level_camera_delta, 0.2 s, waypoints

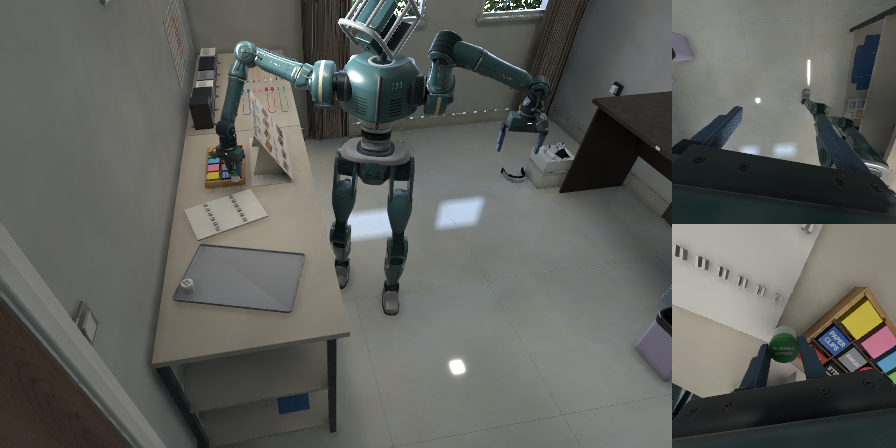R -440 1072 1488, 1 100 0, -92 1 39, 38. L 605 768 1199, 0 100 0, -99 0 12, 110. Base. Camera 1984, 0 68 73, 100 0 0

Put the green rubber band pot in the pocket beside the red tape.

R500500500500500500462 L500500500 B447483495
